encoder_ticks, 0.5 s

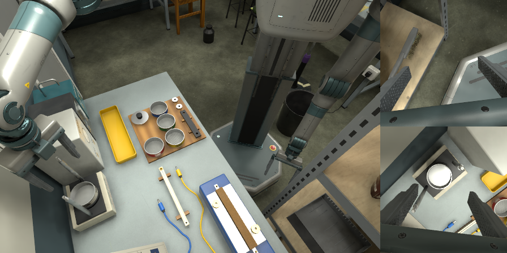R joints 93 54 -107 63 -84 78 -73, 683 -567 1117, 0 -4 -100, -99 15 -1, 95. L joints -9 1 -12 30 -3 8 2, 239 188 459, 46 -12 -88, -22 -97 1, 128. Torso joints 926. Base. Camera 827 -157 1667, -55 -16 -82, -26 97 -2
3102,2662,834,2762,1089,2935,1215,95,1942,2063,1908,2393,2015,2135,2076,128,926,0,0,2048

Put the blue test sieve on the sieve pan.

3103,2847,813,3123,994,2903,1416,95,1942,2064,1908,2393,2013,2134,2077,128,926,0,0,2048
